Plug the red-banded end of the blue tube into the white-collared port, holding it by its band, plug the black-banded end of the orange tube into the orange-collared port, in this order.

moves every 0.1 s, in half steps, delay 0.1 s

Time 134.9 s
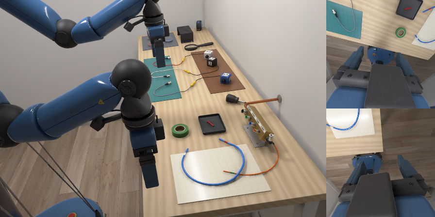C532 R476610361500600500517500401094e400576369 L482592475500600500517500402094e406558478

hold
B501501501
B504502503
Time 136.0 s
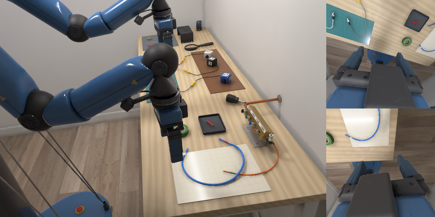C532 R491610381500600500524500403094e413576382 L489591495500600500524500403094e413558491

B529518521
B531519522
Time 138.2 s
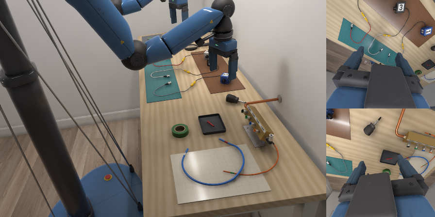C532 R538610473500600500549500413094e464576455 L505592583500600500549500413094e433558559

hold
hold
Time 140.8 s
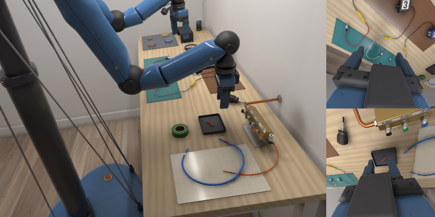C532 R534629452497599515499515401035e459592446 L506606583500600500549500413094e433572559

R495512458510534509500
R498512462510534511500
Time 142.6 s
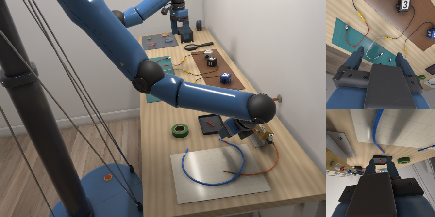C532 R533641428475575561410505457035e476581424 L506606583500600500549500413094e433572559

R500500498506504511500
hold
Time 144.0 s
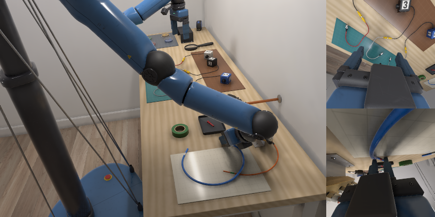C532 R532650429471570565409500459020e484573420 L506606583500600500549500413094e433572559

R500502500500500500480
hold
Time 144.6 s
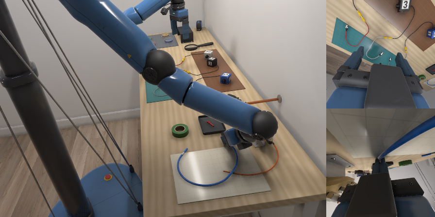C532 R532650429471570565409500459004e484573420 L505606583500600500549500413094e433572559

L500500500
hold
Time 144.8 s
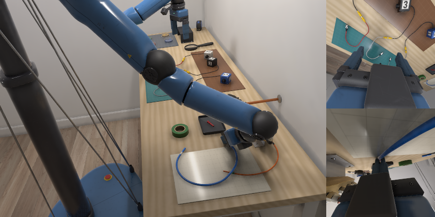C532 R532650429471570565409500459004e484573420 L505606583500600500549500413094e433573559

hold
hold
R500498500496500499500
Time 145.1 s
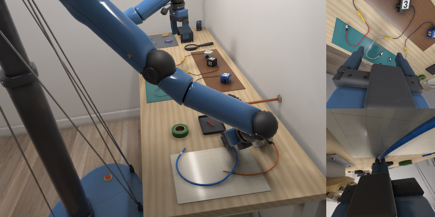C532 R532650429471570565409500459004e484573420 L505606583500600500549500413094e433573559

R502492498489500496500
R499482496482500491500
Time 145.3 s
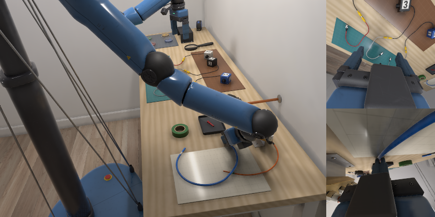C532 R533650429472572563409500459004e483574421 L505606583500600500550500413094e433573559

R497472494476498488500
R497468492471494487500
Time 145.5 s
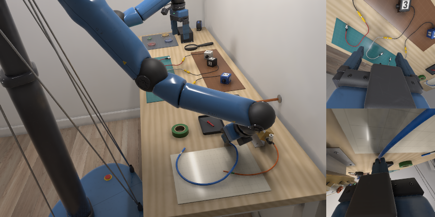C532 R533646428476580554409500459004e475582426 L506606583500600500550500413094e433573559

R500468490469490485500
R502470488469488485500
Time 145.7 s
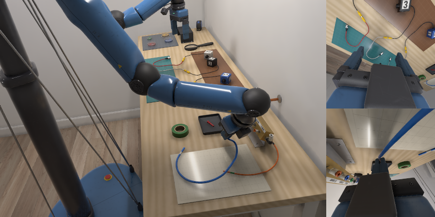C532 R532643427478586546410501456004e472584428 L505606583500600500550500413094e433573559

R504470487471486485500
R506470487471484483500
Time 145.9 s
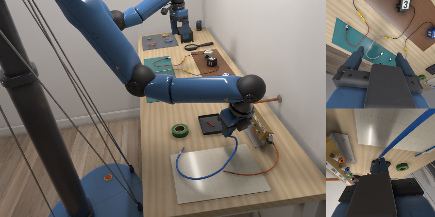C532 R533639425483593532413501451004e467588432 L505606583500600500549500413094e433573559

R506468487471484483500
R508464485473482482500
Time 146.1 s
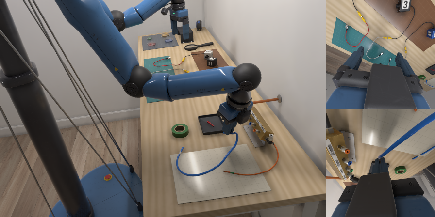C532 R534636424488597520416501445004e465589434 L505606583500600500549500413094e433573559

R510462484473482482500
R512462486474482480500
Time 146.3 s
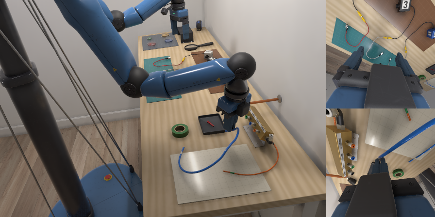C532 R535632422492599512420501441004e464590435 L505606583500600500549500413094e433573559

R513462484476482480500
R515460483476482480500
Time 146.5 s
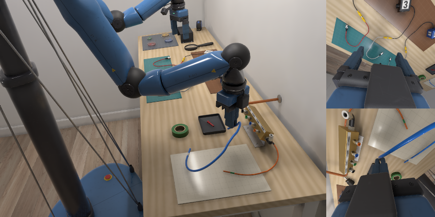C532 R536628421500600502424501435004e462591437 L505606583500600500549500413094e433573559

R517458483476482478500
R519458483478480477500
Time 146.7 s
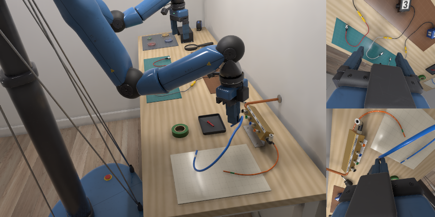C532 R538624419508599493429501430004e460592438 L505606583500600500549500413094e433573559

R519458483480478477500
R521458482482478477500
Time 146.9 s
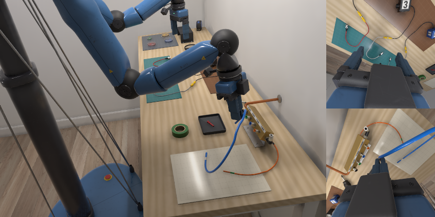C532 R540619417518597486435501424004e458593439 L505606583500600500549500413094e433573559

R523458482482478477500
R525460482484476476500
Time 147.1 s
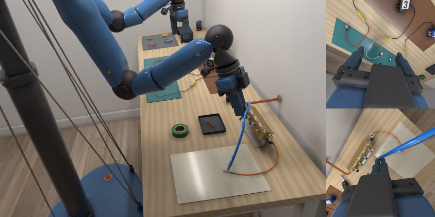C532 R542614415528594481442501419004e456594440 L505606583500600500549500413094e433573559

R527462481486476476500
R527466481488474476500
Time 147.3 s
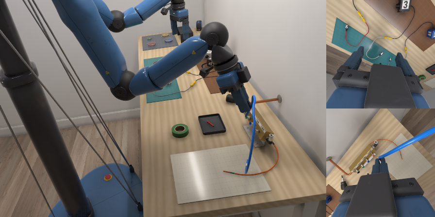C532 R546610413538590478450501413004e454594440 L505606583500600500549500413094e433573559

R528470483490472477500
R530476483492470479500
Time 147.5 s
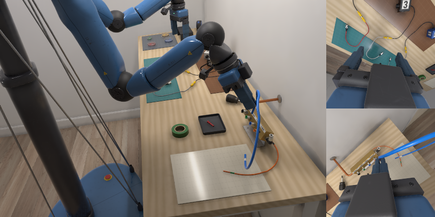C532 R549605410551584480462501408004e452595439 L505606583500600500549500413094e433573559

R530484485492470479500
R528496485495468481500
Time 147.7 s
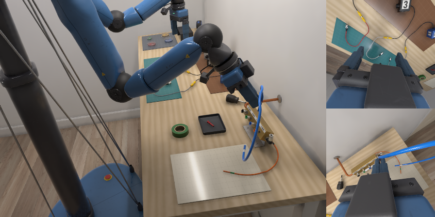C532 R552604409557580483470501404004e452595439 L505606583500600500549500413094e433573559

R528510487497466484500
R525528490500466486500
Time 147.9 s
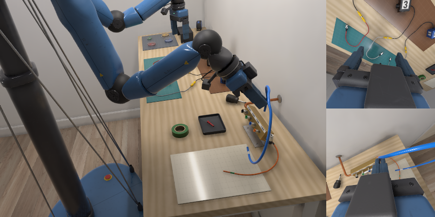C532 R555604407564576489483501401004e450595438 L505606583500600500549500413094e433573559

R521544492500466490500
R516560497501466494500
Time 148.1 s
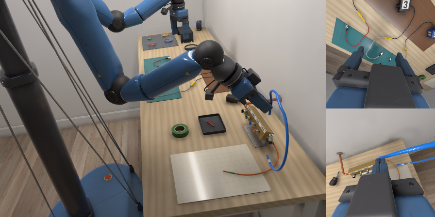C532 R558608406569573498496501400004e450595436 L505606583500600500549500413094e433573559

R512568500499470496500
R506558501500478498500
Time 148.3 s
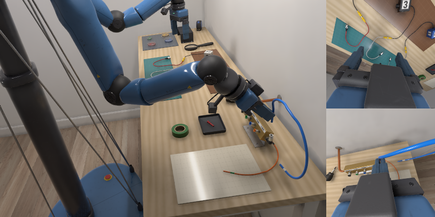C532 R560617406570571509512501401004e450595434 L505606583500600500549500413094e433573559

R502536502500486498500
R500516502
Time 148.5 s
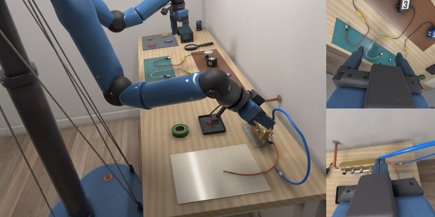C532 R561621406570571512516501401004e450595434 L505606583500600500549500413094e433573559

hold
hold
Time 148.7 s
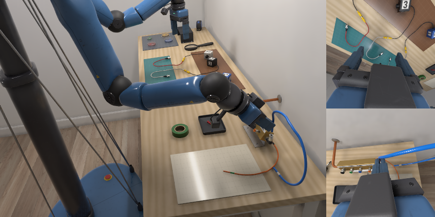C532 R561622406570571513518501402004e450595434 L505606583500600500549500413094e433573559

hold
hold
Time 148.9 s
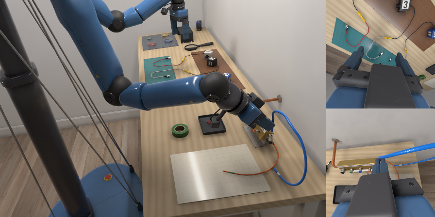C532 R561622406570571513518501402004e450595434 L505606583500600500549500413094e433573559

hold
hold
R500506500
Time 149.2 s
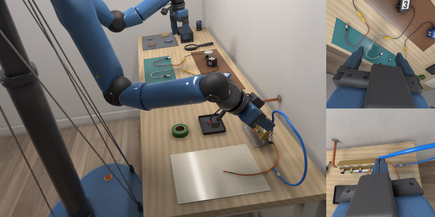C532 R561622406570571513518501402004e450595434 L505606583500600500549500413094e433573559

R500514500
R500514500
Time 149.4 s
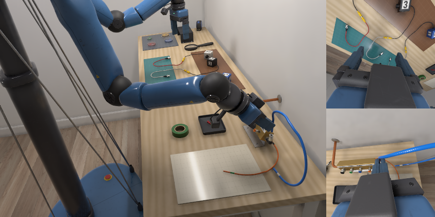C532 R561623406570571513518501402004e449595434 L505606583500600500549500413094e433573559

R498512500
R498512500
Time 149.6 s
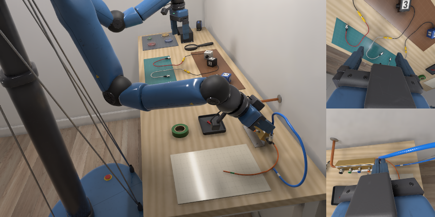C532 R561625406570571513518501402005e449595434 L505606583500600500549500413094e433573559

R500510498
R500508500
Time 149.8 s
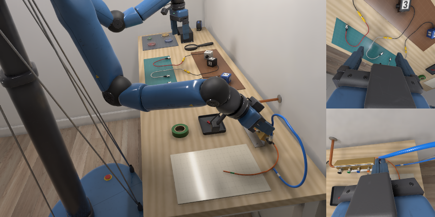C532 R561626406570570513518501402005e449595434 L505606583500600500549500413094e433573559

R500502500
hold
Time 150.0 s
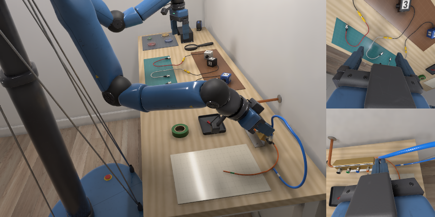C532 R561627406570571513518501402005e449595434 L505606583500600500549500413094e433573559

hold
R500504500
R500510500500500502500
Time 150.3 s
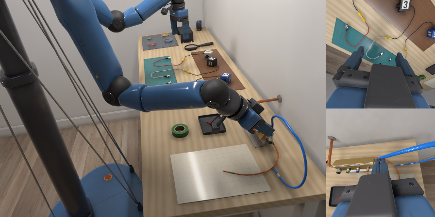C532 R561627406570571513518501402005e449595434 L505606583500600500549500413094e433573559

R498514500
R498514500500500502500
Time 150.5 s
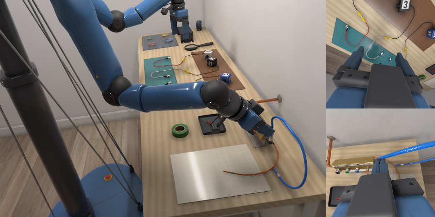C532 R561628406569571513518501402005e449595434 L505606583500600500549500413094e433573559

R496520501499500504500
R496524501
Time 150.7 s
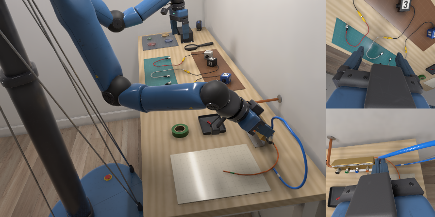C532 R561628406570570513518501402005e449595434 L505606583500600500549500413094e433573559

R496528501
R496530501
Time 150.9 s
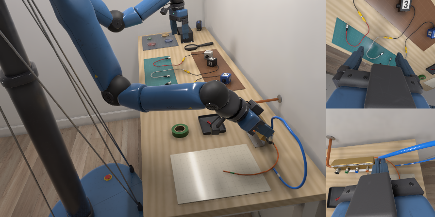C532 R561628406571570512518500402005e449595434 L505606583500600500550500413094e433573559

R496528501502500510500 L504500497
R496526501
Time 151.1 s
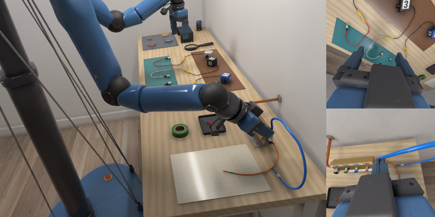C532 R561629406571570513518500402005e449595434 L505606583500600500549500413094e433573559

R496526501
R496528501
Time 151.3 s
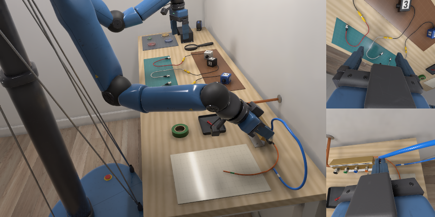C532 R561629406570570513518501402005e449595434 L505606583500600500549500413094e433573559

hold
hold
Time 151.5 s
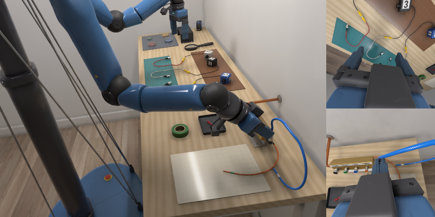C532 R561629406570570513518500402005e449595434 L505606583500600500549500413094e433573559

R496520501499500506500
R496512501
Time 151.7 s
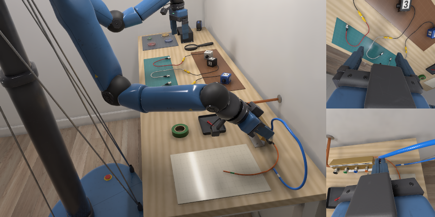C532 R561629406570570513518500402005e449595434 L505606583500600500549500413094e433573559

R498502500501500504500
R498494500
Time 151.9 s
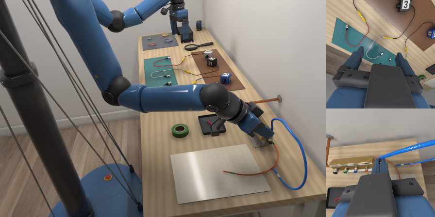C532 R561629406570570512518500402005e449595434 L505606583500600500549500413094e433573559

hold
R500494500
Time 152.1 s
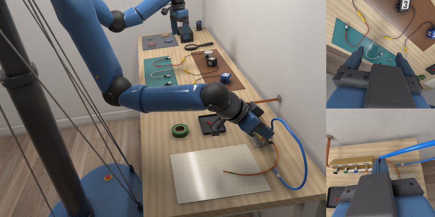C532 R561629406569571513518501402005e449595434 L506606583500600500549500413094e433573559

R500494500502500498500
hold
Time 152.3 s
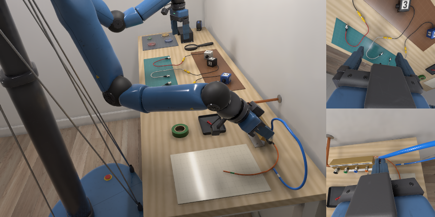C532 R561629406569571513518501402005e449595434 L506606583500600500549500413094e433573559

hold
R500496500500500498500
R500498500500500498521
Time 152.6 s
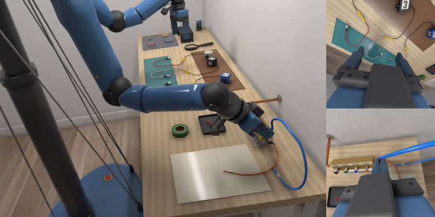C532 R561629406569571513518501402005e449595434 L506606583500600500549500413094e433573559

R500500500
hold
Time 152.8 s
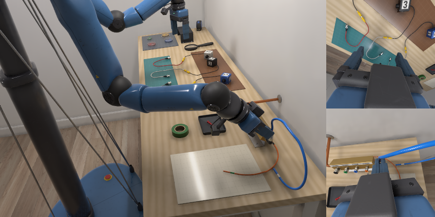C532 R561629406569571513518501402005e449595434 L505606583500600500549500413094e433573559

hold
hold
